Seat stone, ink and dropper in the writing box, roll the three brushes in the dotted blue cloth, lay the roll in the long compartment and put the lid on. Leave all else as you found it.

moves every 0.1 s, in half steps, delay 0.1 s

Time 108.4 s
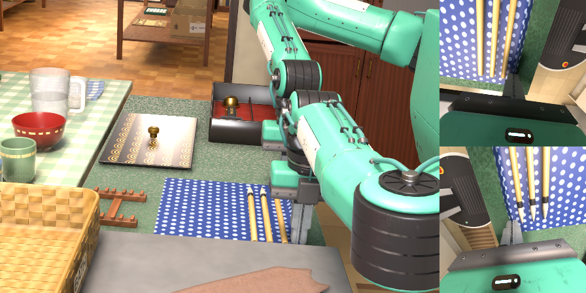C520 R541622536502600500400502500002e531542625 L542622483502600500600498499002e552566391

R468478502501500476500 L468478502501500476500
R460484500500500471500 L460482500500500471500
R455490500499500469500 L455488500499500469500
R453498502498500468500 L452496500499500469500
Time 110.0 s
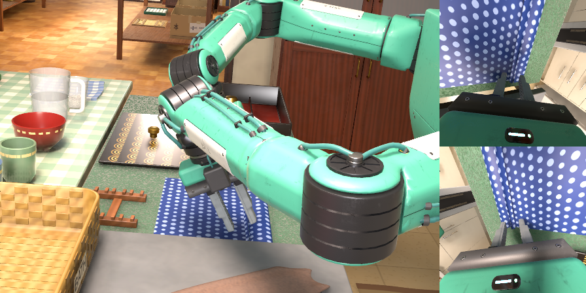C520 R518616536543590500410543500028e529550621 L518616484543590500590457499028e542567403

R507492481506530513540 L497462485499500524500e516478480
R514496470508544509540 L499454477500500526500e524476470
R518498465510554508532 L500446471500500529500
R518496465509558511500e500472486 L501436464499500532500
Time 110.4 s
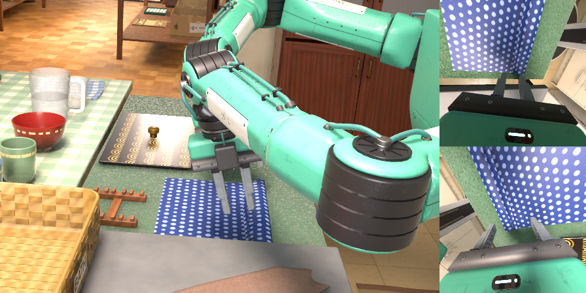C520 R519613530531595496409530527098e529543620 L517606479522598500598478499028e548558395

R517496468510558512500e501466483 L501436457499500532500
R517496468512558511500e499466472 L500438441501500523500
R517498468511558510500e498468468 L500446426500500514500
R516496466509560511500e500464467 L502452418
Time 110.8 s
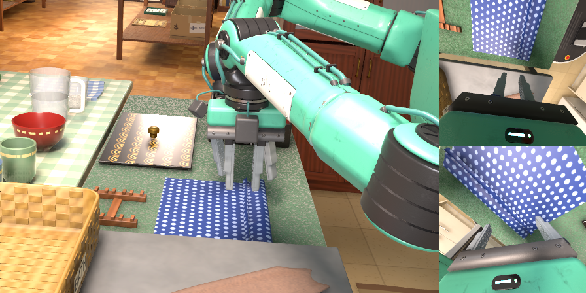C520 R522613524521598493424520562100e529537617 L516594470503600500600497499028e556554387

R515496469509558511500e501462461 L502456415
R517496470512558511500 L502458415
R517496470511558510500 L501462421
R518496469509558511500 L502470437
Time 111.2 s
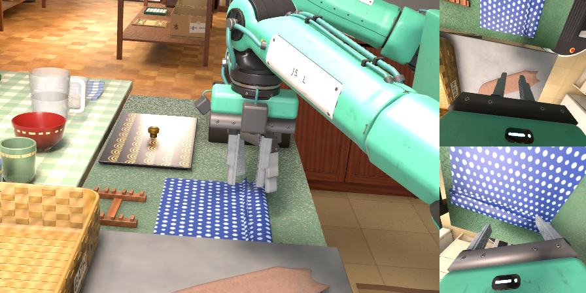C520 R525612516508600495463507593100e530526605 L516583449500600501600500499028e572552376

R519498471509554511500 L502478458
R522506479507540507500e505474452 L501488480
R521516489503524505500e503486465
R514514496501510502500
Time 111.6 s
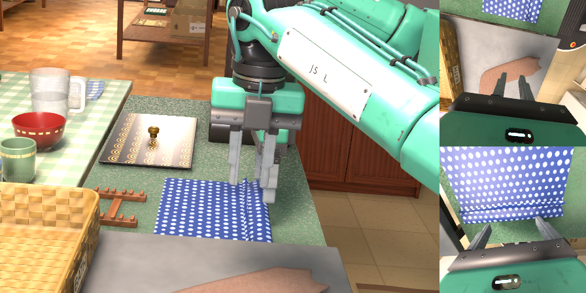C520 R530614510500600500497500600100e531520595 L516580440500600501600500499028e575552374

R506504501
hold
hold
hold
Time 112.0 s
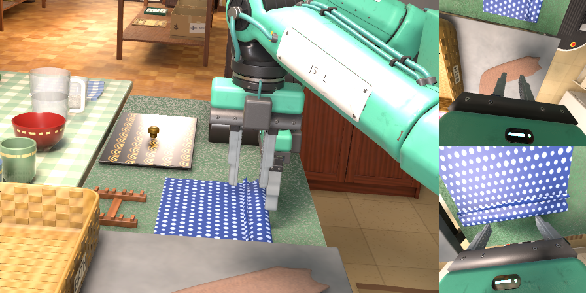C520 R530615510500600500500500600100e531520594 L516580441500600500600500499028e575552374

hold
L502496503
hold
L502498503
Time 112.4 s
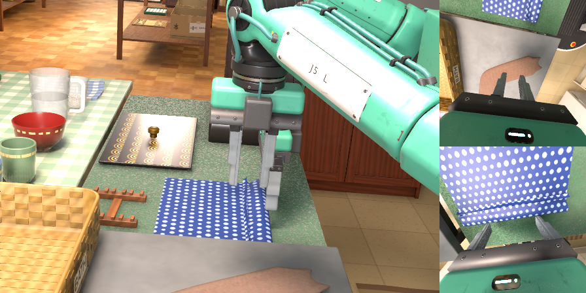C520 R530615510500600500500500600100e531520594 L516580441500600500600500499028e575552374

hold
hold
hold
hold
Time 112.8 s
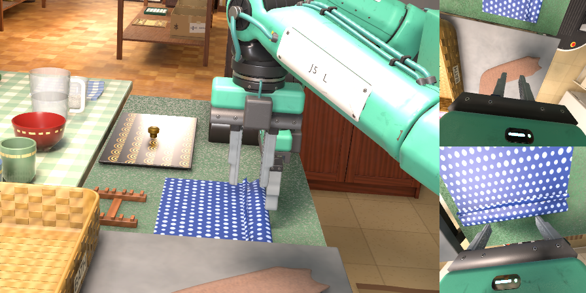C520 R530615510500600500500500600100e531520594 L516580441500600500600500499028e575552374

hold
hold
hold
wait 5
R504520502
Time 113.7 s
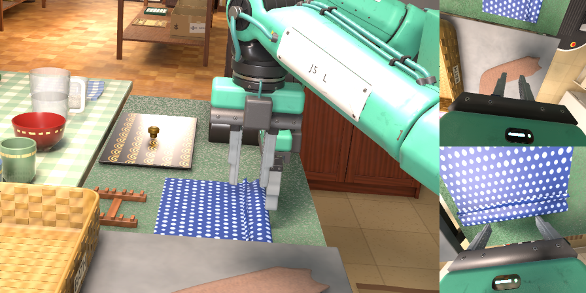C520 R530615510500600500500500600100e531520594 L516580441500600500600500499028e575552374

R506538501
R503534501
R494518502
R485506503
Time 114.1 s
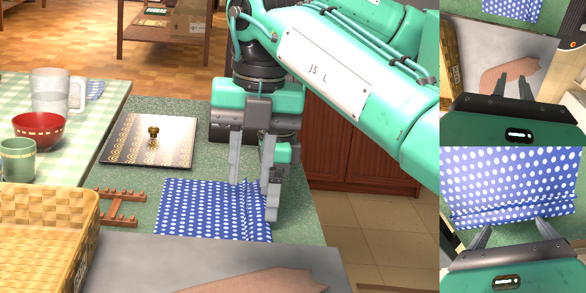C520 R530621510500600500500500600100e529524593 L516580441500600500600500499028e575552374

R478502502
R475502502498502501500
R475502502
R475502502
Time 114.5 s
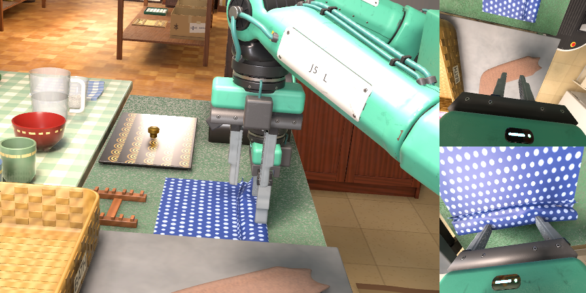C520 R525621510500600500501500600100e528525593 L516580441500600500600500499028e575552374

R477500501e497506499
R482490502
R494480502
R511464502
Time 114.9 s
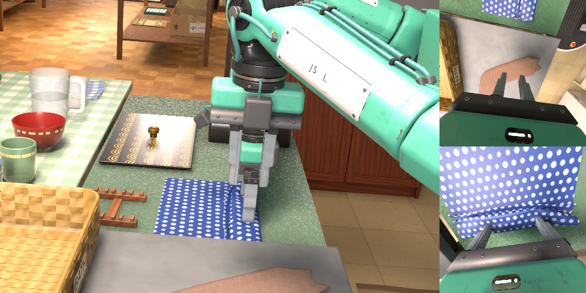C520 R521620510500600500501500600100e529525594 L516580441500600500600500499028e575552374

R527458502
R530476502
R524502501
R513526501
